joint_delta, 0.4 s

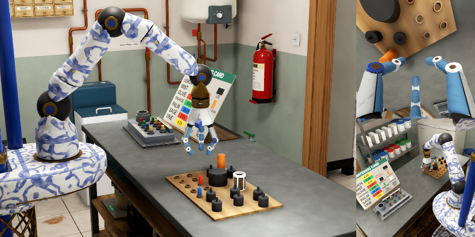R joints 26 31 3 98 -1 51 -142, 498 -189 81, 0 1 -100, -49 87 1, 49, tips 0 -33 146, 28 16 147, -28 16 146. Torso joints 540. Base. Camera -233 -1672 620, 39 89 -25, 91 -41 -2

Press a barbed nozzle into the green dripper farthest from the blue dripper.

R560556501425494515423499t500500500i500500500m501500500 B500500500
